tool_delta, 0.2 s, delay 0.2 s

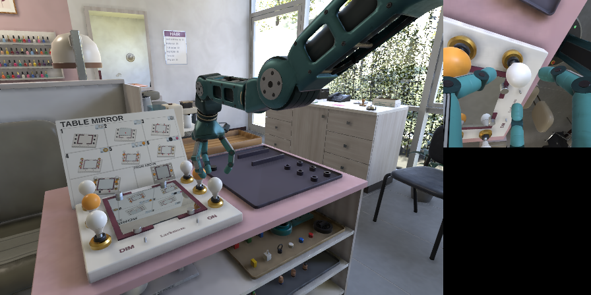R -33 291 691, 10 97 -24, 37 -26 -89, 66, tips 0 -41 152, 36 21 152, -36 21 153. Base. Camera 427, -1 30 95, 100 2 0

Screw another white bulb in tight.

R499500533500500500486t500508500i494497500m508495500 B500500500
